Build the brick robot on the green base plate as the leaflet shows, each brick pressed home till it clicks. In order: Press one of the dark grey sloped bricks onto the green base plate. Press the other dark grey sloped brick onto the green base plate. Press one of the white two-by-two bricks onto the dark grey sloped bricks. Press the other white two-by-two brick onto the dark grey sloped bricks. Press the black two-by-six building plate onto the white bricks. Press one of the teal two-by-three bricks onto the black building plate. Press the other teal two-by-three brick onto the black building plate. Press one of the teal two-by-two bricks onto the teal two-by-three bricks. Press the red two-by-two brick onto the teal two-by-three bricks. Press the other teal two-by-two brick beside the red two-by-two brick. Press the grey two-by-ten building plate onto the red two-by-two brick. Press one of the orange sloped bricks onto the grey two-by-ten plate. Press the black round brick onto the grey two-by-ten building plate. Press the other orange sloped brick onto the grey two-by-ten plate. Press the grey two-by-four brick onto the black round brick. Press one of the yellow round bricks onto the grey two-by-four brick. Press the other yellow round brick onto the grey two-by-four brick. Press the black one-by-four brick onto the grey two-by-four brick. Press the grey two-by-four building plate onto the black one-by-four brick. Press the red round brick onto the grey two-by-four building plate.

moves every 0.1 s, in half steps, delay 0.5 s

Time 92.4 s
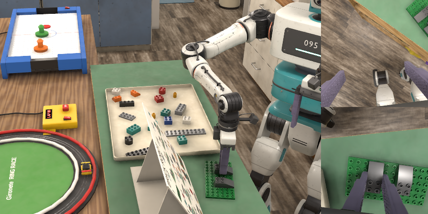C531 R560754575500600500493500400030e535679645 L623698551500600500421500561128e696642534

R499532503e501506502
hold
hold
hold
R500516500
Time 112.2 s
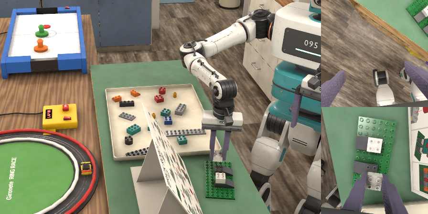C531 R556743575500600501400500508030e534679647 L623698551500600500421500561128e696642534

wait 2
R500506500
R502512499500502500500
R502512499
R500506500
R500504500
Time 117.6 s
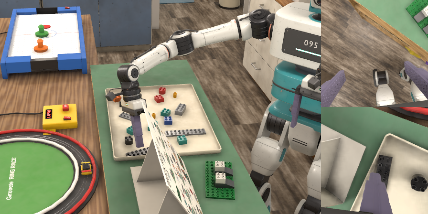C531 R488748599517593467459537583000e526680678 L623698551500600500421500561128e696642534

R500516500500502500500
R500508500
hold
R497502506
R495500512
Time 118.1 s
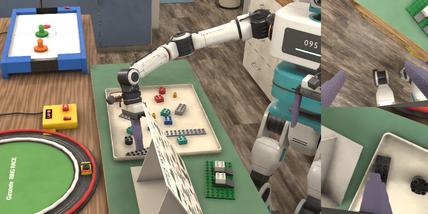C531 R488753599517593467459537583000e526682678 L623698551500600500421500561128e696642534

R492500514
R492500514
R493500516
R493500516
R494500513
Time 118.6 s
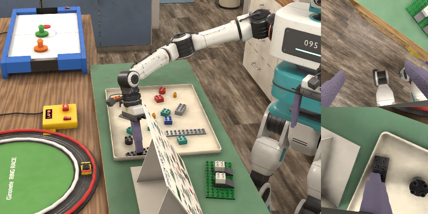C531 R488754600516593467460537584000e527683678 L623698551500600500421500561128e696642534

R494500513
R495494508
R498490501501500502540
R500488500513500506540
R499490503525500511540
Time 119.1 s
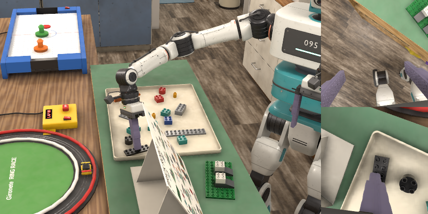C531 R486754604516593467460537584000e526682680 L623698551500600500421500561128e696642534

R499490503529500513537
R497490506530500515500
R497490506530498515500
R499490505529500513500e501480458
R498492504519500509500
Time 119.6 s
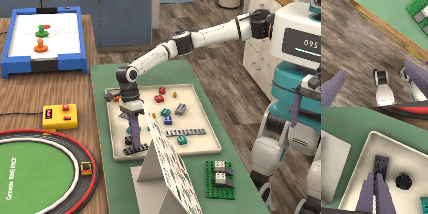C531 R485752606513595473459530586017e526681680 L623698551500600500421500561128e696642534

R498496501
hold
hold
R502518499
R502534499
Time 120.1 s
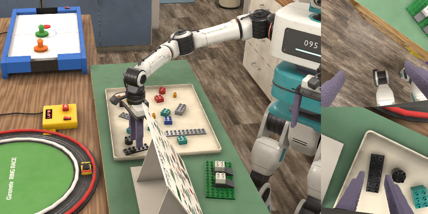C531 R484750607501600499457501590043e526677670 L623698551500600500421500561128e696642534

R500536500500502500500
R500526500
R500514500
R500506500
hold
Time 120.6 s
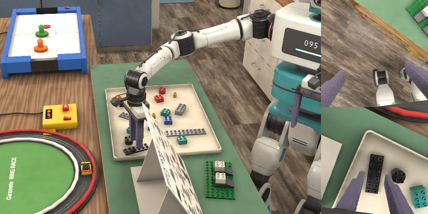C531 R484752607500600500456500590043e526677669 L623698551500600500421500561128e696642534

R500502500500500500460
R500500500500500500460
R500500500500500500460
hold
hold
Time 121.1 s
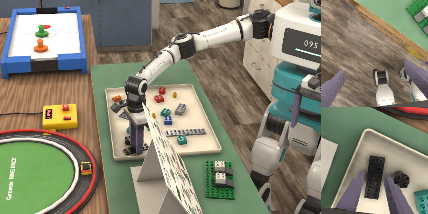C531 R484757607500600500457500590043e527679668 L623698551500600500421500561128e696642534

R500500500500500500469
hold
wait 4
R500474500
R504448502500498500500
R527440519500488500500
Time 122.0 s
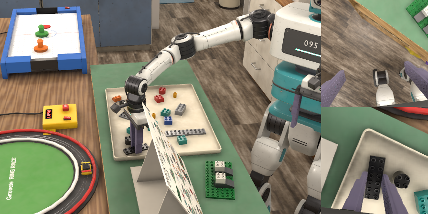C531 R484757607500600500457500590031e527679668 L623698551500600500421500561128e696642534

R554448536500478500500
R572464548499474498500
R585478550501474497500e498484583
R596488536502474496500
R601490514502474496500
R601492489501472497500
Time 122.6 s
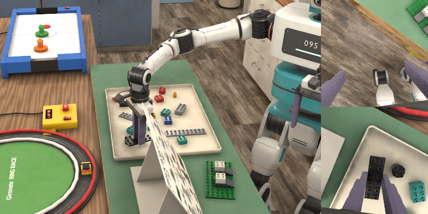C531 R488747609499600500452499588031e525676673 L623698551500600500421500561128e696642534

R597492468501472497500
R591492449501472497500
R583492437502474499500
R576492427502474499500e503508422
R570492422499472498500e507502414
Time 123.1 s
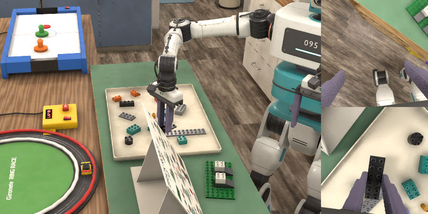C531 R513741617499600500432499573031e525673692 L623698551500600500421500561128e696642534

R565494417499472498500
R561496415500474500500
R555494412498474501500
R549494413497474499500
R543500423497472499500
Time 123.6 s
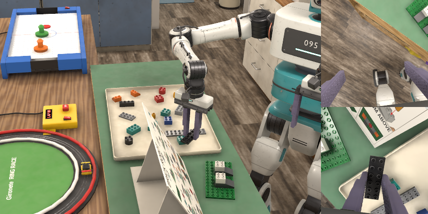C531 R534739604500600501416499555031e525676678 L623698551500600500421500561128e696642534

R536506432498472501500
R530512445498474501500
R522518459498476501500
R512522477498482501500
R504524491500490500500
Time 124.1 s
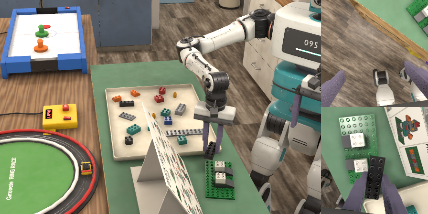C531 R551737578501600501404500529031e531677652 L623698551500600500421500561128e696642534

R499516498
hold
hold
hold
R500506500
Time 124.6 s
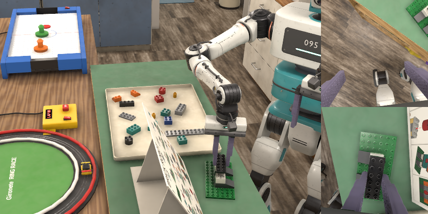C531 R557742567500600500400500508031e539677639 L623698551500600500421500561128e696642534

R501512502
R503512501e498498501
R500506500
R499504498
R500506500
R500514500
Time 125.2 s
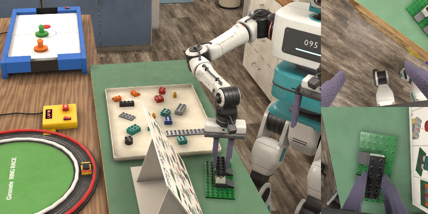C531 R557744567500600500400500508031e539679639 L623698551500600500421500561128e696642534

R500520500
R500528500
R500536500
hold
R501532502
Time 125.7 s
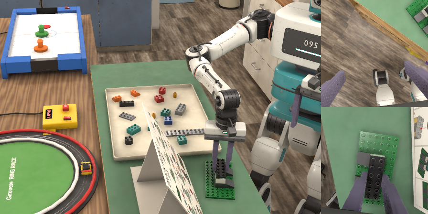C531 R557746567500600500400500508031e539679639 L623698551500600500421500561128e696642534

hold
hold
R500516500
R500504500500500500510
R500500500
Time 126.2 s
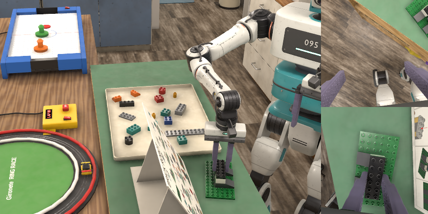C531 R557747567500600500400500508031e539679639 L624698551500600500421500561128e696642534

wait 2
R501496502
R497478506500502500500
R489458516500506500500
R471462541500512500500
R454478567500514500505
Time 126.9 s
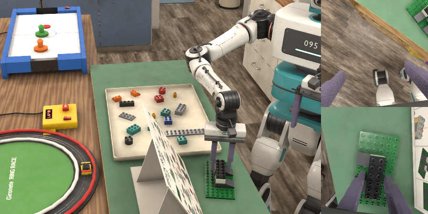C531 R557747566500600500400500508041e539679639 L623698551500600500421500561128e696642534

R444492582501516497500
R440500587501516497500e462496590
R435504583500516500500e469490588
R433506579503518501500
R430506574502518499500
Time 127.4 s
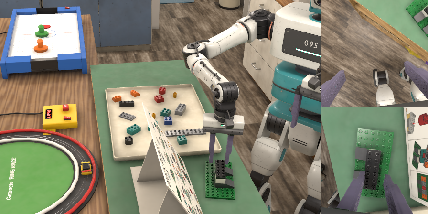C531 R554740571499600500401499512041e535677644 L623698551500600500421500561128e696642534

R426504572500516500500
R423504571500516500500
R422504569502516499500
R420504566502516499500
R417504563501516502500
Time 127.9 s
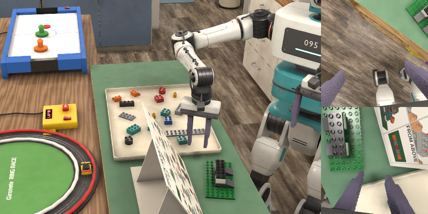C531 R539740591500600499403500526046e526676668 L623698551500600500421500561128e696642534

R416506562501516502500
R416504559500516500500e503486536
R415504557500518500500e502488527
R418504553501518502500e502492520
R425508546501516502500e502496511
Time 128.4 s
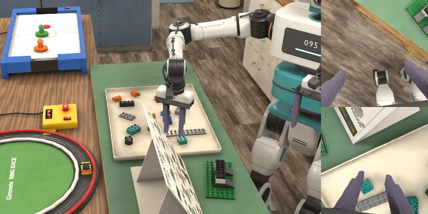C531 R516741613501600500409501542046e524674688 L623698551500600500421500561128e696642534

R433512540501516502500
R448518533501516502500
R462522522499516503500
R479524512499512503500
R493524504
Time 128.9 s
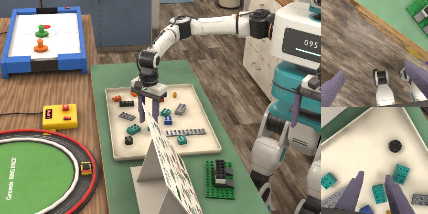C531 R493742629501600500418501557046e525671697 L623698551500600500421500561128e696642534

R498516501500502500500
hold
hold
hold
R502516499
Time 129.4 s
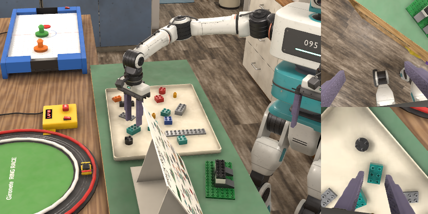C531 R480747637500600500426500568046e525672697 L623698551500600500421500561128e696642534

R502530499
R501530502
R501520502
R500512500
R499508498
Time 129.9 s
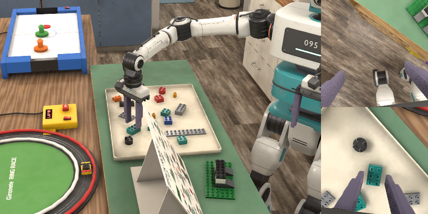C531 R480749637500600500427500568046e525673697 L623698551500600500421500561128e696642534

hold
hold
R501498502500500500460
R501498502500500500460
R500500500500500500460
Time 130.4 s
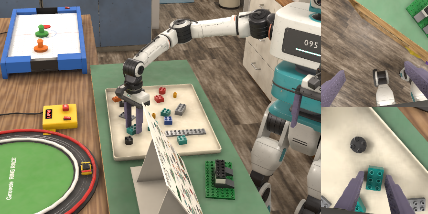C531 R480755637500600500427500568046e526675696 L623698551500600500421500561128e696642534

R500500500500500500469
hold
R500500500
hold
hold
hold
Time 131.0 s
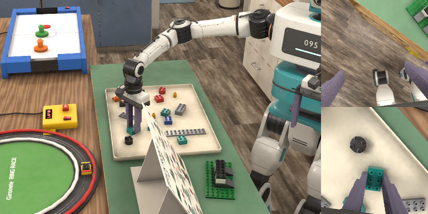C531 R480755637500600500427500568030e526675696 L623698551500600500421500561128e696642534

hold
R500474500
R505448497
R527440486500494500500
R555444475502488499500
R575456465502484499500
R586470456500484500500e498486501
R589480450499484498500e496496486
R586482442501484497500e495504473
R583486437501484497500e493504457
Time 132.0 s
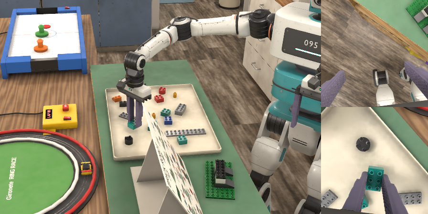C531 R483747636500600499426500567030e526672698 L623698551500600500421500561128e696642534

R578488431499484498500
R574488428499486498500
R572488425500486500500
R568488423500484500500
R567490421499484498500
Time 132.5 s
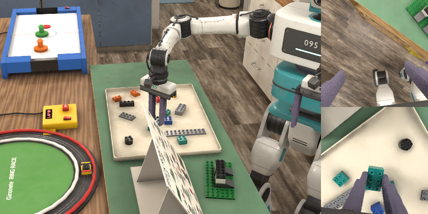C531 R503739625499600500417499556030e525671696 L623698551500600500421500561128e696642534

R565490422499484498500
R563490418500484500500
R562490417500484500500e523494412
R562492417498484501500
R560492416498484501500
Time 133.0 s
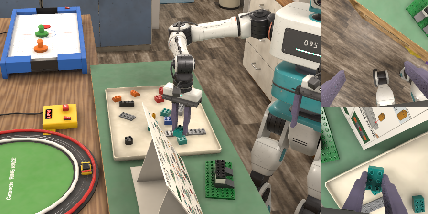C531 R524735605499600500410499544030e524673678 L623698551500600500421500561128e696642534

R555496421497484499500
R548504428497484499500
R542514438498486501500
R531526454498486501500
R519534470498484501500
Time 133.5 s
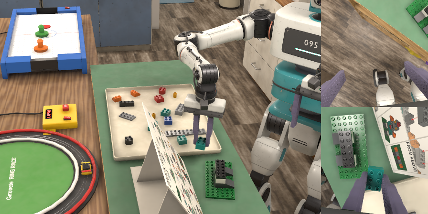C531 R541732583500600501404500529030e530673654 L623698551500600500421500561128e696642534

R508532486499488498500
R502526496500494500500
R500516500
hold
hold
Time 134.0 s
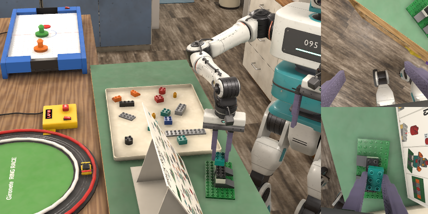C531 R555735562500600500401500514030e540673636 L623698551500600500421500561128e696642534

R500506500
R501510502
R501510502
R500506500
R500506500
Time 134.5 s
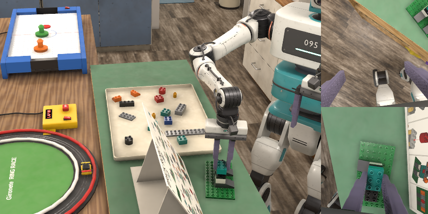C531 R556740561500600500400500508030e542676634 L623698551500600500421500561128e696642534

R500506500
R500510500
R500516500
R500522500
R500528500
